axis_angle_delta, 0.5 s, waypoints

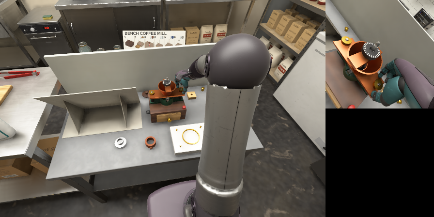R 599 -46 925, -1 0 -100, 93 37 -1, 24, tips 15 20 125, 15 73 126, 6 43 74, -10 40 66, -21 39 60. Base. Head -9 50. Camera 18 141 1483, 63 -10 -77, -15 -99 0

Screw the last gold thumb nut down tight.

position: -0.2 -0.5 0.0; rotation: -0.01 0.00 1.00 19.8; gripper: 2.4; thumb: 0.0 0.0 0.0; index: -0.1 0.1 0.0; middle: 0.0 0.0 0.0; ring: 0.0 0.0 0.0; little: 0.0 0.0 0.0
base: 0.0 0.0 0.0
